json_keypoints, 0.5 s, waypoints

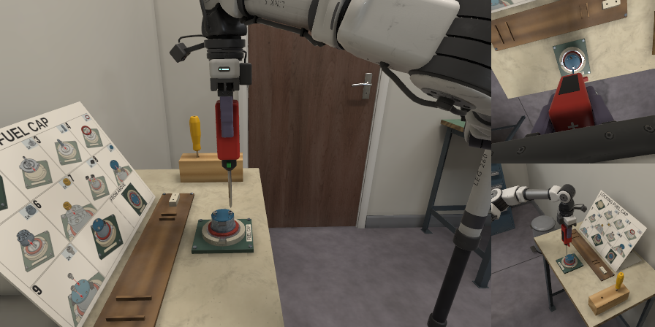R 749 27 245, -1 1 -100, 9 -100 -1, 42. Camera 681 565 385, 6 -93 -37, -100 -6 -1
{"arm": {"points": [750.5, 25.9, 364.9, 746.7, 58.1, 245.3, 752.0, -3.6, 244.5]}}

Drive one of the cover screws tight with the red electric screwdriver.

{"arm": {"points": [751.2, 25.0, 356.9, 749.4, 51.5, 237.0, 753.9, -0.1, 236.7]}}
